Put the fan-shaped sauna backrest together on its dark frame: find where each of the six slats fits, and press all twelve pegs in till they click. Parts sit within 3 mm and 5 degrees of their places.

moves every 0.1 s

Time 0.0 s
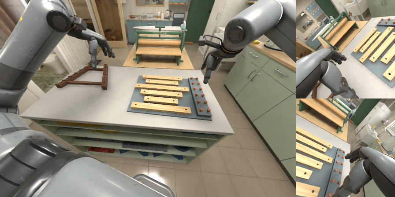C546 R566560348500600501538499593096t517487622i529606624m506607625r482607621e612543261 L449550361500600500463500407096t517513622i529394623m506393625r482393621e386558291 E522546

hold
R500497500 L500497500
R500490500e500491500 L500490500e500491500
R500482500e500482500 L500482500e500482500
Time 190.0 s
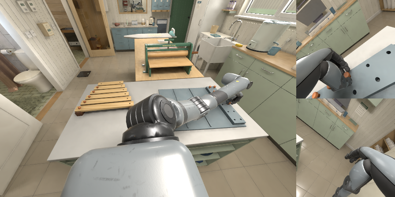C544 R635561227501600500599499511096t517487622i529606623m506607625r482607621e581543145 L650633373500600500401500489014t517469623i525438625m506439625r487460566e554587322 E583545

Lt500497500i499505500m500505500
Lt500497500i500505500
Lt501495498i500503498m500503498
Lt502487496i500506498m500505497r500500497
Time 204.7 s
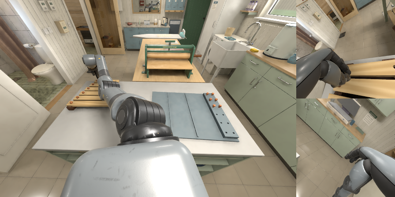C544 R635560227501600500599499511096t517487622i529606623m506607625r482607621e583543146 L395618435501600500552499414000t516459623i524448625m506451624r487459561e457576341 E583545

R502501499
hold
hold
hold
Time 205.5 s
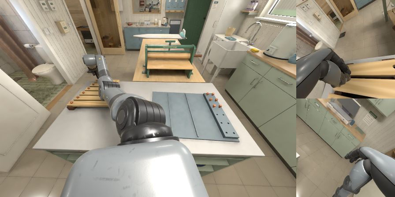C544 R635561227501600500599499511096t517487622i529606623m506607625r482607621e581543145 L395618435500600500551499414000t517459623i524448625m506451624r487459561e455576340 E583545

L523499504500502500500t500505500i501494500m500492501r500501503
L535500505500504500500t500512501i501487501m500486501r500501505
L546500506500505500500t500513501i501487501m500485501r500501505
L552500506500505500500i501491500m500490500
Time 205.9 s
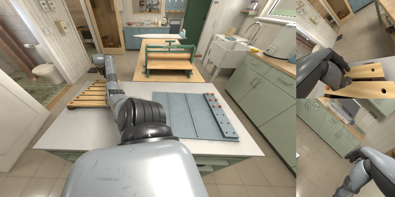C544 R635560227501600500599499511096t517487622i529606623m506607625r482607621e581543145 L412618438500600500546500411018t517470624i525436625m506436625r487460566e460587338 E583545

L552500506500506500500t500504500
L540500504500505500500
L521500502
L492500499499499499500
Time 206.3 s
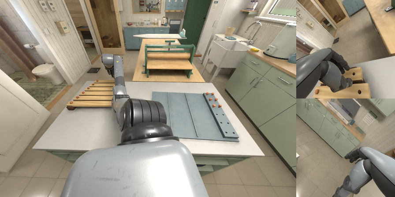C544 R635561227501600500599499511096t517487622i529606623m506607625r482607621e581543145 L425618439499600500542500409022t517472623i525434625m506434624r487460567e465594336 E583545

L475500498499498499500
L499500499500500499500
L535500502500504500500
L555500503500506501500
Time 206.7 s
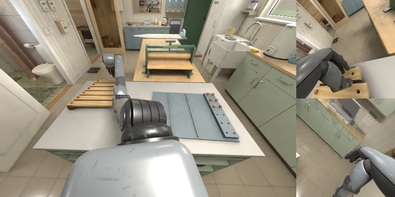C544 R635560227501600500599499511096t517487622i529606623m506607625r482607621e581543145 L431618439500600499540500408022t517472623i525434625m506434624r487460567e467594336 E583545

L559499503500506500500
L557499501500506500500
L553500499500506500500
L552501498500506499500
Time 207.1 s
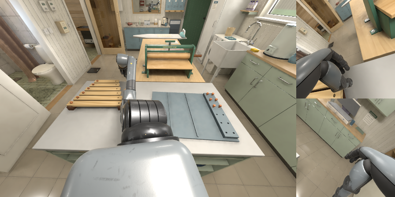C544 R635561227501600500599499511096t517487622i529606623m506607625r482607621e581543145 L455618440499600500531500405022t517472623i525434625m506434624r487460567e475602335 E583545

L554500497500506499500
L555500496499506499500
L555500495499506500500
L554499493500506500500
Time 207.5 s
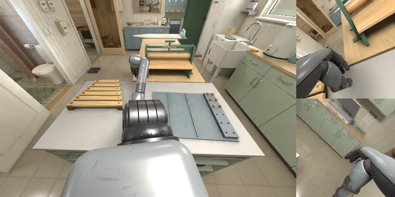C544 R635561227501600500599499511096t517487622i529606623m506607625r482607621e581543145 L479618438499600500522500403022t517472623i525434625m506434624r487460567e484606333 E583545

L554499491500507499500
L553500490499507499500
L553500489499506500500
L553500488500506500500
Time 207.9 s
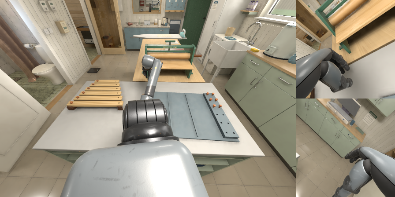C544 R635561227501600500599499511096t517487622i529606623m506607625r482607621e581543145 L503618433499600500513500401022t517472623i525434625m506434624r487460567e493610330 E583545

L553500487500506499500
L552500485500506499500
L552499483500507500500
L551500482500507500500
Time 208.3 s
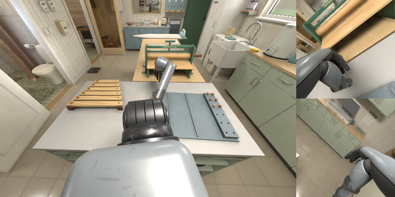C544 R635561227501600500599499511096t517487622i529606623m506607625r482607621e581543145 L526618426499600500503500400022t517472623i525434625m506434624r487460567e501612327 E583545

L551500481499506500500
L550500479499506500500
L550500478500506499500
L549500477500506499500
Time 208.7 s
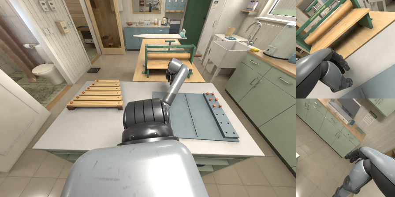C544 R635561227501600500599499511096t517487622i529606623m506607625r482607621e581543145 L549618416500600500494500400022t517472623i525434625m506434624r487460567e509614324 E583545

L549499476500506500500
L548499475500507500500
L548500474500506500500
L547500472500506499500
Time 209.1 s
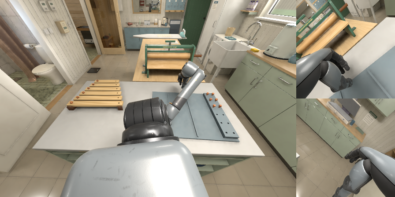C544 R635561227501600500599499511096t517487622i529606623m506607625r482607621e581543145 L570618405499600500485500401022t517472623i525434625m506434624r487460567e518614320 E583545

L546500471499506499500
L545499470499506500500
L545500469500506500500
L544500468500506500500
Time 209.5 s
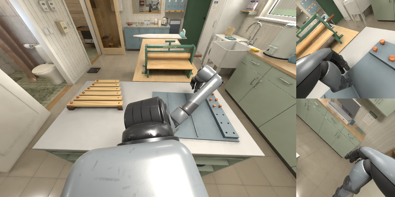C544 R635561227501600500599499511096t517487622i529606623m506607625r482607621e581543145 L590618391500600500476500403022t517472623i525434625m506434624r487460567e526614315 E583545

L543500467500506500500
L543500466500506500500
L542502466500506499500
L539506467500504499500
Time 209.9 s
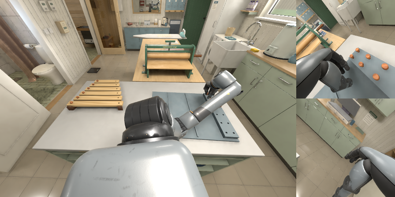C544 R635561227501600500599499511096t517487622i529606623m506607625r482607621e581543145 L609619376500600500467500406022t517472623i525434625m506434624r487460567e534612310 E583545

L535510469
L524513478500501500500
L513514488
L504509496
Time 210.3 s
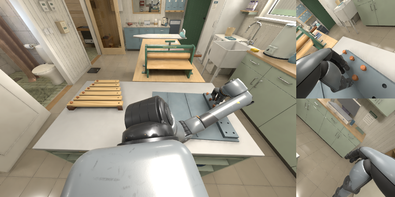C544 R635561227501600500599499511096t517487622i529606623m506607625r482607621e581543145 L618625368499600500466500406022t517472623i525434625m506434624r487460567e538612305 E583545

hold
hold
hold
L502502499
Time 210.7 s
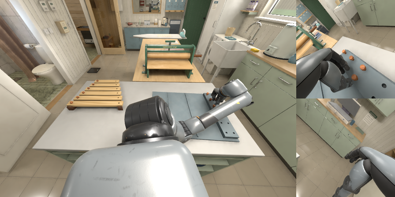C544 R635561227501600500599499511096t517487622i529606623m506607625r482607621e581543145 L618625368500600500466500406022t517472623i525434625m506434624r487460567e538612305 E583545

L504505498
L504509497
L503512497
L502514498
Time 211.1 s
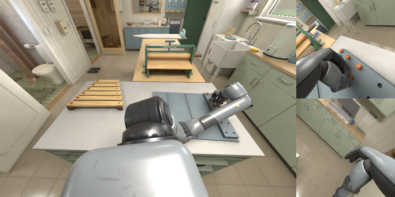C544 R635561227501600500599499511096t517487622i529606623m506607625r482607621e581543145 L620629367500600500466500406022t517472623i525434625m506434624r487460567e537612304 E583545

L501513500t500497500i500503500m500503500
L500510500t500495500i500505500m500505500
L500506500
L500503500t500496500i500505500m500505500
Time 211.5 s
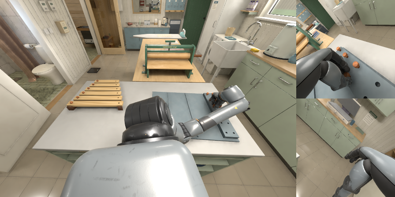C544 R635561227501600500599499511096t517487622i529606623m506607625r482607621e581543145 L620633367500600500466500406014t517468624i525438625m506438625r487460567e536613304 E583545

Lt500496500i500505500m500505500
Lt501500500i500501500m500501500
L500501500499500500500t501493498i500502499m500502499r500500499
L500501500t502485495i500505498m500505497r500500497
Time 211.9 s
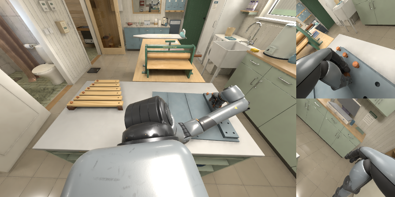C544 R635561227501600500599499511096t517487622i529606623m506607625r482607621e581543145 L620633367500600500466500406011t517467623i525441625m506440625r487460566e537613304 E583545

Lt502480493i499508497m500508496
L500498500t501486496i500506498m500507497r500500497
L499490500t500489496i499507498r500500497
L499479501r500500497
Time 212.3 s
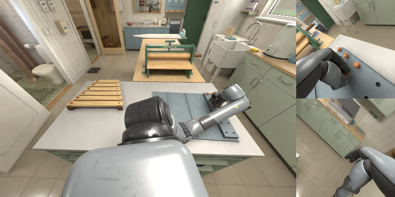C544 R635561227501600500599499511096t517487622i529606623m506607625r482607621e581543145 L620630367500600499466499406009t517465623i525441624m506440624r487460562e537613304 E583545

L496469504500499500500r500500497e505494508
L489465509500498500500
L478470520500496500500i500506498r500500497
L468478531500493500500
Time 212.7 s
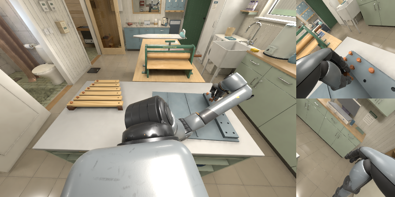C544 R635561227501600500599499511096t517487622i529606623m506607625r482607621e581543145 L613617373500600500471500404009t517466623i525441624m506440624r487460559e538610308 E583545

L461488535500492500500
L458495535500492500500r500499498
L457498534500491500500
L456500532500490501500t501487496m500507497
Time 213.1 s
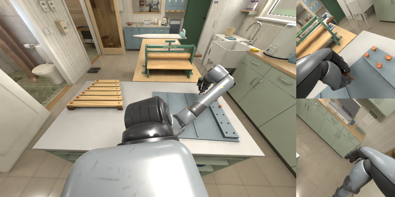C544 R635561227501600500599499511096t517487622i529606623m506607625r482607621e581543145 L595615389501600499484500401009t517466623i525441624m506440624r487459557e533611313 E583545

L455500530500491501500r500498499
L454500529500491500500t501488497
L453500527500490500500
L451500524501490501500
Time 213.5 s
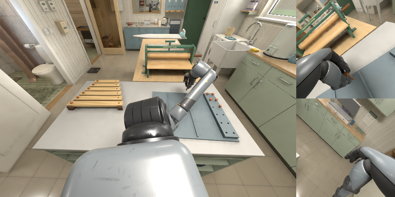C544 R635561227501600500599499511096t517487622i529606623m506607625r482607621e581543145 L574615401500600499498499400009t517466623i525441624m506440624r486457556e526613318 E583545

L450500521501490501500t501488496
L449500519500489500500e479504507
L448500516500489500500e478504506
L447500513500489501500
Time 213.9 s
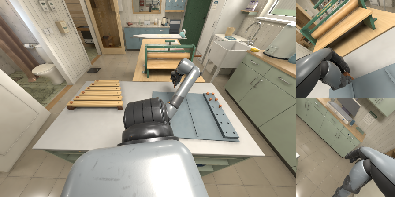C544 R635560227501600500599499511096t517487622i529606623m506607625r482607621e581543145 L551614409501600500514500401009t517466623i525441624m506440624r486457556e517614320 E583545

L447501509500489501500
L446501506500489500500
L446500503500489500500t501487496
L446500499500489501500
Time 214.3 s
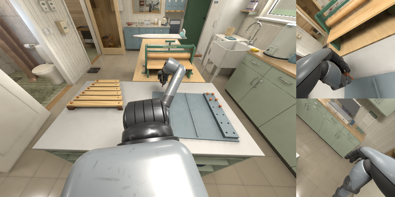C544 R635560227501600500599499511096t517487622i529606623m506607625r482607621e581543145 L527615412501600500531500405009t517466623i525441624m506440624r486457556e509616320 E583545

L446500495500489501500t501485495i499507497m500508496
L446500492500489500500t501487496i500506498m500508497e479505492
L447500489500489500500e478505490
L447500486500490501500t501488496i500505498m500507497
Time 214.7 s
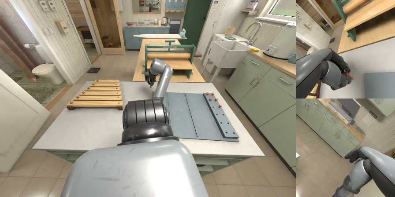C544 R635561227501600500599499511096t517487622i529606623m506607625r482607621e581543145 L504615408501600500546500411009t516466623i525441624m506440625r486457556e500619316 E583545

L448501483500490501500
L449500481500490500500t501487496i500506498
L451500478499490500500t502485495i499507498m500509496
L452500476499490501500t502483494i499508497
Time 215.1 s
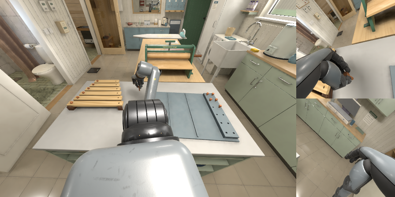C544 R635561227501600500599499511096t517487622i529606623m506607625r482607621e581543145 L481615399501600500559500419008t517466623i525442624m506440624r486457556e493622309 E583545

L452500474500490501500t502482494m500510496
L454500472500491500500t502484495m500509496e484504480
L455501470499491500500t502483494m500510496e484503479
L455501469499492501500e486503479
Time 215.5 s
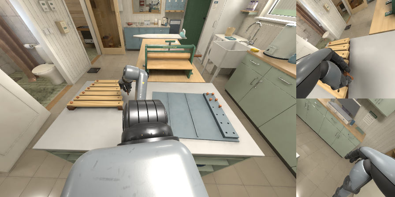C544 R635561227501600500599499511096t517487622i529606623m506607625r482607621e581543145 L460615387501600500570500428008t517465623i525442624m506440624r486457556e486623301 E583545

L458503469500494501500e489503476
L463505470500495500500e491502475
L474508478
L484509487
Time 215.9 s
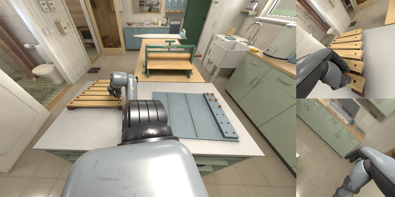C544 R635561227501600500599499511096t517487622i529606623m506607625r482607621e581543145 L446618376501600501574500432008t517465623i525442624m506440625r486457556e482624291 E583545

L493507494
Lt501488496i500505498m500507496
hold
hold
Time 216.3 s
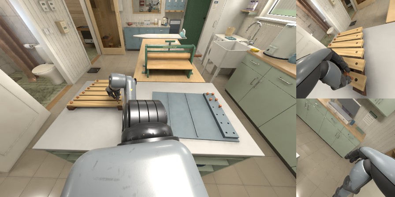C544 R635561227501600500599499511096t517487622i529606623m506607625r482607621e581543145 L445619374501600500574500432009t517466623i525441624m506440624r486457556e482624288 E583545

Li500505499
L501502500500500501500
L503504501e507501501
L503505501499500500500e509502502
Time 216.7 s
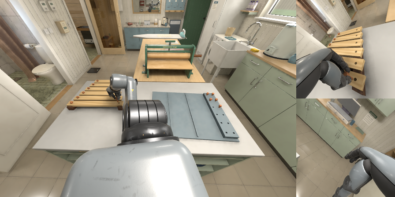C544 R635561227501600500599499511096t517487622i529606623m506607625r482607621e581543145 L446620375500600500574500432009t517465623i525441625m506440624r486457556e484624288 E583545

L502505501e509501502
L501505500e510501501
L500505500e510502501
L499504500e510502501
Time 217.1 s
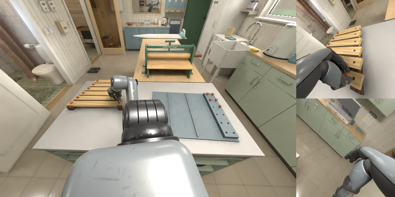C544 R635561227501600500599499511096t517487622i529606623m506607625r482607621e581543145 L446622375500600499574500432009t517465623i525441625m506440624r486457556e488625289 E583545

L500504500e510501501
L500505500500500501500e510501501
L500506500e509501500
L500506500e507501499
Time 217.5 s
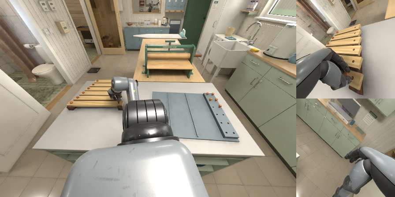C544 R635561227501600500599499511096t517487622i529606623m506607625r482607621e581543145 L446625375499600499574500432009t517465623i525441625m506440624r486457556e492626289 E583545

L500505500e506500498
L500505499e505500498
L500505499e504501499
Le503501500
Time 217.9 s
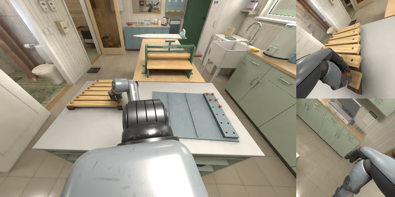C544 R635561227501600500599499511096t517487622i529606623m506607625r482607621e581543145 L446627375499600499574500432009t517465623i525441625m506440624r486457556e494626289 E583545

hold
hold
Lt501490497m500507498
Lt500495499i500502499m500503499
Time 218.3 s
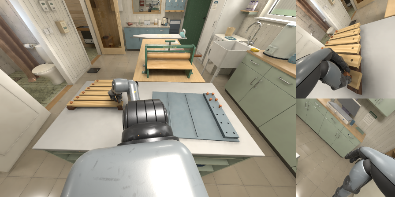C544 R635560227501600500599499511096t517487622i529606623m506607625r482607621e581543145 L446627375499600500574500432009t517466623i525441625m506439624r486457556e495626289 E583545

Lt500501500i500499500m500500499
Lt500501500m500499500
Lt500501500i500498500m500498500
Lt500502500i500497500m500498500
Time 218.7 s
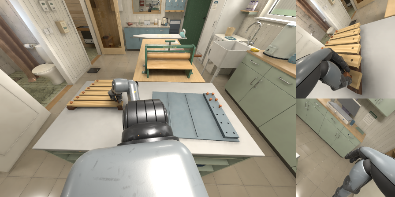C544 R635560227501600500599499511096t517487622i529606623m506607625r482607621e581543145 L446627375499600499574500432013t516468623i525439625m506437625r486457556e494626289 E583545

Lt500503500i500497500m500497500
hold
Li500497500m500499500r500501504
Lr500503506
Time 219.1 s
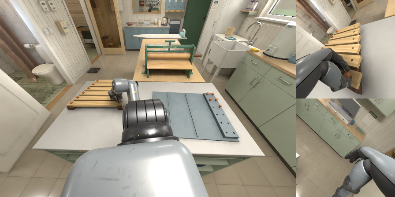C544 R635560227501600500599499511096t517487622i529606623m506607625r482607621e581543145 L446627375499600499574500432018t516470623i525436625m506435624r487458558e494626289 E583545

Lt500501500r500502507
L500493500500500499500r500501506
L499484500t501499500i500501500m500501500r500500505
L500483502501500499500t501495500i500505500m500505500
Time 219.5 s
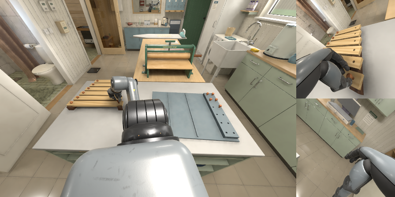C544 R635560227501600500599499511096t517487622i529606623m506607625r482607621e581543145 L446622375500600500574500432018t517470623i525435625m506436624r487460566e494626291 E583545

L501490503
L501495503t500496500i500505500m500505500
Lt500496500i500505500m500505500
Lt500496500i500505500m500505500
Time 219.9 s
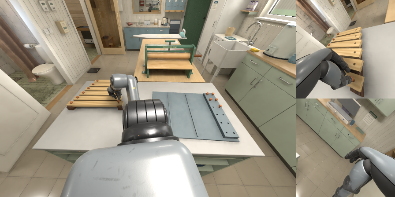C544 R635561227501600500599499511096t517487622i529606623m506607625r482607621e581543145 L446620376501600500574500432006t517465623i525442625m506442625r487460566e493625293 E583545

L500501500t500496500i500505500m500505500
L500502500t500496500i499505500m500505500
L500503500t500496500i500505500m500504500
L500505500t500496500m500503500
